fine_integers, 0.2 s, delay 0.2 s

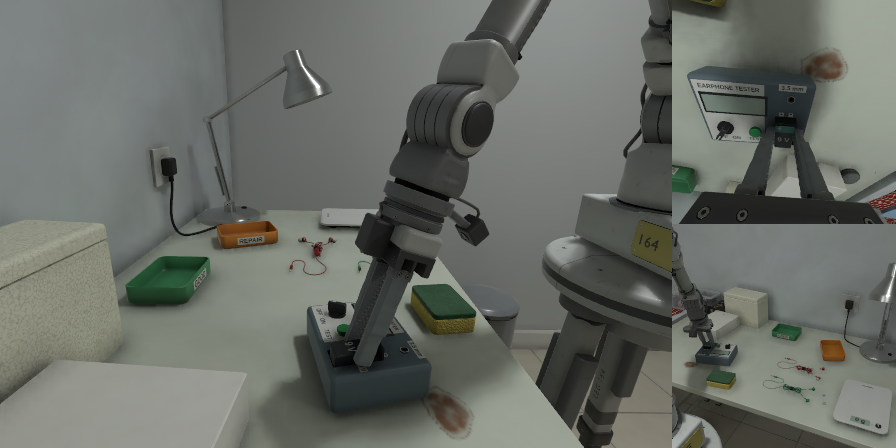R 523 220 789, 32 10 -94, -23 97 2, 25. Camera 559 552 1019, -2 -96 -28, -100 2 2
52254,21992,78943,-3159,27916,854,2541

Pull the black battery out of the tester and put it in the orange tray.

52356,21512,79041,-2673,28017,3723,0
